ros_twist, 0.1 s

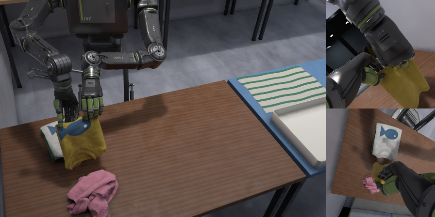R 686 -112 259, 77 0 -64, -64 2 -77, 6, tips 16 39 122, 21 60 124, 4 61 124, -12 59 122, -28 60 109. L 642 -20 259, 51 1 -86, -86 -3 -51, 4, tips 16 -40 123, 21 -59 126, 4 -59 124, -12 -55 122, -28 -56 109. Base. Camera 1556 114 1138, -73 11 -68, 10 99 6

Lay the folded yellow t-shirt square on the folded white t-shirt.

right_twist: {linear: {x: -0.011, y: -0.015, z: -0.068}, angular: {x: 0.00, y: 0.10, z: 0.04}}
right_gripper: {position: 0.000}
right_thumb: {thumb_x: 0.000, thumb_y: 0.000, thumb_z: 0.000}
right_index: {index_x: 0.000, index_y: 0.000, index_z: 0.000}
right_middle: {middle_x: 0.000, middle_y: 0.000, middle_z: 0.000}
right_ring: {ring_x: 0.000, ring_y: 0.000, ring_z: 0.000}
right_little: {little_x: 0.000, little_y: 0.000, little_z: 0.000}
left_twist: {linear: {x: -0.014, y: -0.016, z: -0.067}, angular: {x: 0.00, y: 0.00, z: 0.00}}
left_gripper: {position: 0.000}
left_thumb: {thumb_x: 0.000, thumb_y: 0.000, thumb_z: 0.000}
left_index: {index_x: 0.000, index_y: 0.000, index_z: 0.000}
left_middle: {middle_x: 0.000, middle_y: 0.000, middle_z: 0.000}
left_ring: {ring_x: 0.000, ring_y: 0.000, ring_z: 0.000}
left_little: {little_x: 0.000, little_y: 0.000, little_z: 0.000}
cmd_vel: {linear: {x: 0.000, y: 0.000}, angular: {z: 0.00}}
